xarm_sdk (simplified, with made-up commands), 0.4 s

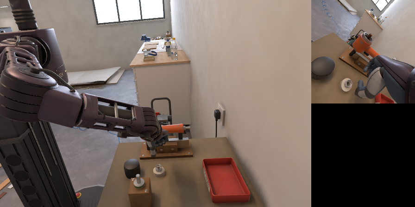R 445 -280 102, 5 -1 -100, 35 94 1, 15, tips 14 20 91, 14 59 92, 5 36 63, -8 34 55, -18 33 50. Base. Camera 398 -809 524, 11 90 -41, 98 -15 -9
arm.set_servo_cartesian([444.9, -280.5, 102.0, 179.6, 2.7, 159.8])
arm.set_gripper_position(154)
arm.move_thumb(13.7, 20.4, 90.9)
arm.move_index(14.0, 58.7, 91.7)
arm.move_middle(5.2, 36.5, 62.8)
arm.move_ring(-8.4, 33.5, 55.0)
arm.move_little(-18.2, 33.1, 50.3)
base.move(0.0, 0.0, 0.0)

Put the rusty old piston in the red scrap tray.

arm.set_servo_cartesian([444.1, -278.0, 151.8, 174.8, 19.7, 157.1])
arm.set_gripper_position(163)
arm.move_thumb(13.6, 20.3, 91.0)
arm.move_index(13.5, 58.8, 91.7)
arm.move_middle(5.2, 36.5, 63.0)
arm.move_ring(-8.5, 33.9, 55.1)
arm.move_little(-17.3, 33.2, 50.2)
base.move(-0.1, 0.0, 0.0)
